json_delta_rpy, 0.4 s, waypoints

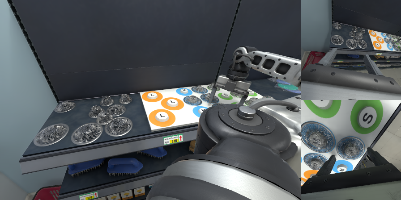R 52 -625 1056, 4 17 -98, -98 18 -1, 98. L 374 -6 1247, 38 -73 -57, -84 -53 12, 83. Base. Head -58 33. Camera 87 -76 1373, 45 -71 -54, -85 -53 0

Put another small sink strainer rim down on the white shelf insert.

{"right": {"position": {"x": 56.9, "y": 44.5, "z": 38.9}, "rotation": {"roll": 0.1, "pitch": -0.1, "yaw": -0.6}}, "left": {"position": {"x": 0.3, "y": 1.6, "z": 0.0}}}
